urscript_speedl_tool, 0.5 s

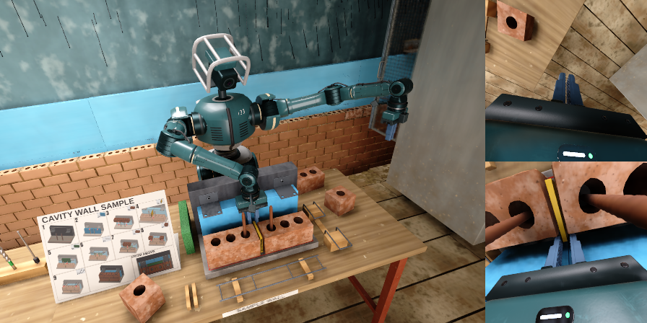R -11 709 747, 2 100 0, -96 2 -27, 16. L 583 510 994, 0 100 1, 80 0 59, 5. Base. Camera 1555, -4 51 86, 100 7 0

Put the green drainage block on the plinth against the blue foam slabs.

speedl(in_tool([-0.024, -0.021, -0.004, 0.00, 0.00, 0.00]), a=5) # right
rq_move(217) # right
speedl(in_tool([0.000, 0.000, 0.000, 0.00, 0.00, 0.00]), a=5) # left
rq_move(238) # left
set_base([0.000, 0.000, 0.000])
